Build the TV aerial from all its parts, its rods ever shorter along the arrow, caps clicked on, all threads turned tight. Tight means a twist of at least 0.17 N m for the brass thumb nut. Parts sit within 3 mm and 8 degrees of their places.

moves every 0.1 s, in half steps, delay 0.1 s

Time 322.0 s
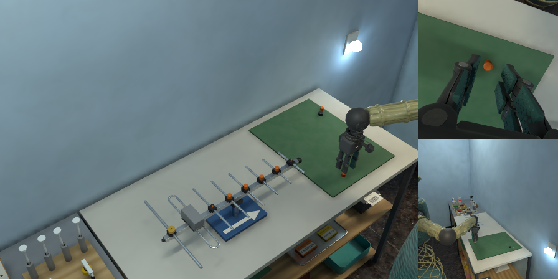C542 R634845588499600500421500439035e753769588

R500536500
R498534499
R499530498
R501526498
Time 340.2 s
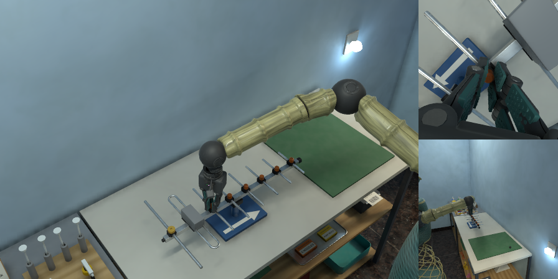C542 R503826520499600499408500538012e613745566

R500494500500500500518
hold
hold
hold
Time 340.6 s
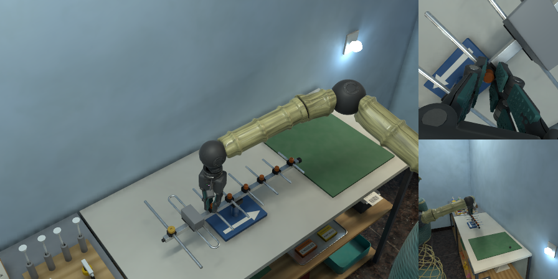C542 R503825520499600499408500538031e614745566

R500498500
R500478500
R505456504502500501506
R520444525506496502500e528470512
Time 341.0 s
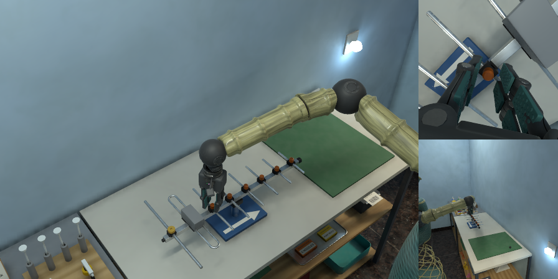C542 R503822520499600499408499538030e615742565

R539448551510494501500e547468526
R555468574510494501500e560470536
R563490583513494500500e567478540
R565500586513492500500e569486541
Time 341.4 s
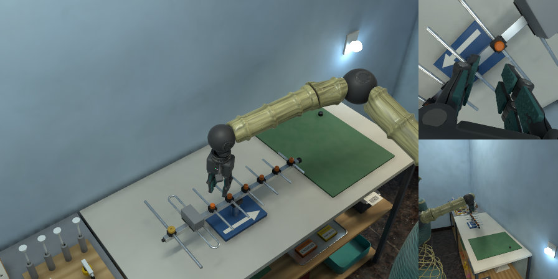C542 R513813533498600507406496534036e627736573

R564502587513492500500e572488540
R566502588515494500500e571488535
R566504588515494498500e572492533
R566506588513492498500e570496531
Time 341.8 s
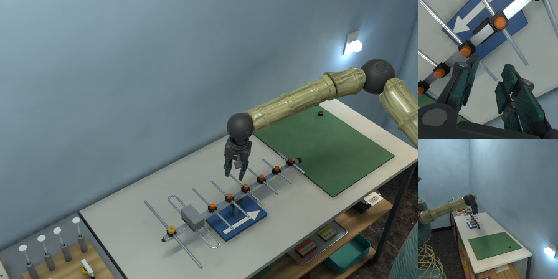C542 R527814552497599517404492528036e643734581

R564506587513492498500e573496530
R565508586513494500500e571498527
R565512586515494500500e572500525
R564512587515494498500e570502523
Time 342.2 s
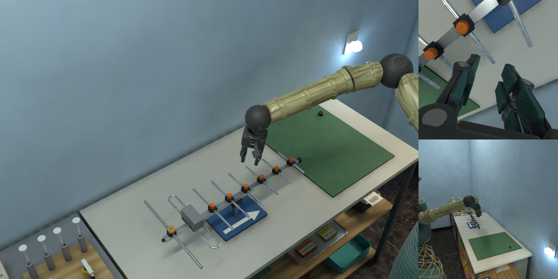C542 R542815572496596526403490522036e660733588

R564512587513494498500e569502520
R565514586513494498500e569508520
R565518586515492498500e568512518
R565520586515492498500e566512515
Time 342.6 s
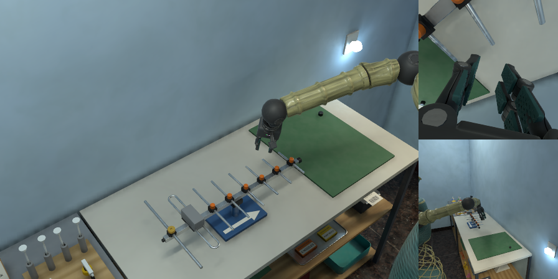C542 R556819591495593536402489515036e676735592

R565520586513494498500e567514513
R563518583513494498500e565518513
R563520585514494496500e564516510
R565522586516494496500e562516508
